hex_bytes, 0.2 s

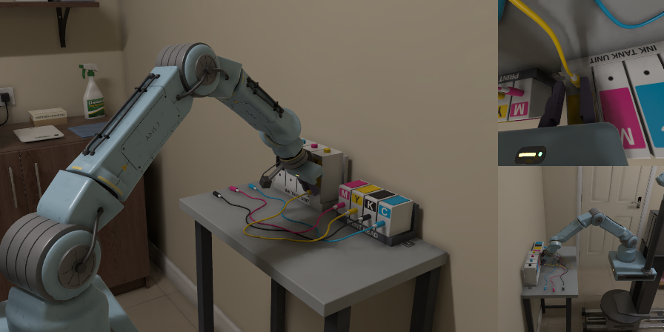R 152 462 1201, 40 88 26, -55 0 84, 24. Camera 525, 0 32 95, 100 0 0

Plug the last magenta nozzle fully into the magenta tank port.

7F98227357EA7FF7DAA9C
